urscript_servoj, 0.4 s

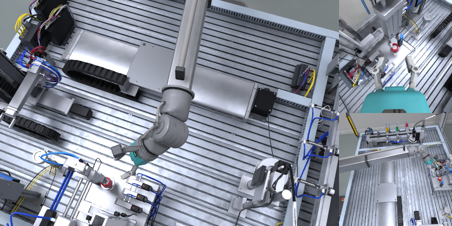R joints 81 285 285 -45 -64 65, 111 -1141 1074, -55 -54 -64, -70 71 1, 44. Torso joints 699. Camera 312 -1224 1877, -15 32 -94, 94 35 -3
servoj([1.4092, 0.285, 0.285, -0.7786, -1.1138, 1.1431])
rq_move(95)
set_torso([0.699])

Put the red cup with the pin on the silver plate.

servoj([1.4073, 0.285, 0.285, -0.7980, -1.1080, 1.1529])
set_torso([0.651])
